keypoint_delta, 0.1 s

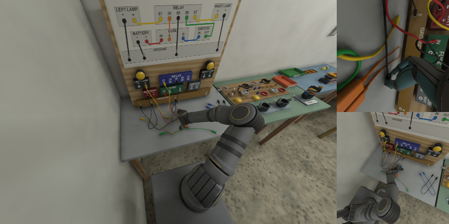R 122 657 568, 54 72 43, -63 0 78, 4, tips 13 26 105, 13 50 105, 5 37 62. Base. Head -15 48. Camera 669, 0 74 67, 100 0 0

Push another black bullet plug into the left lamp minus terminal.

R500500500497499503503499496t500504500i501496500m500500500 E500500
